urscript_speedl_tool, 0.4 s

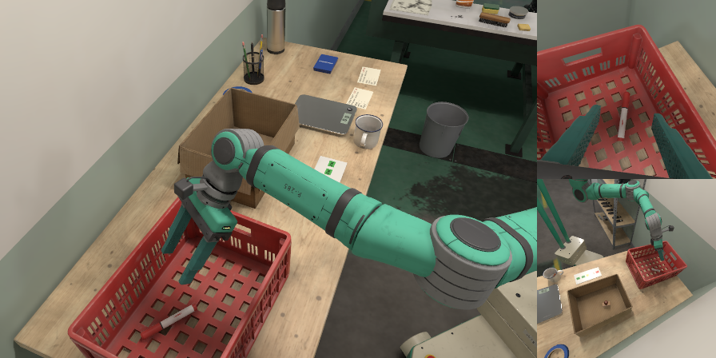R -184 728 465, -47 83 -30, -54 -1 84, 73. Camera 953, 0 72 69, 100 0 0

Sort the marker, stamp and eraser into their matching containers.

speedl(in_tool([-0.005, -0.052, -0.151, 0.00, 0.01, -0.02]), a=5)
rq_move(1)
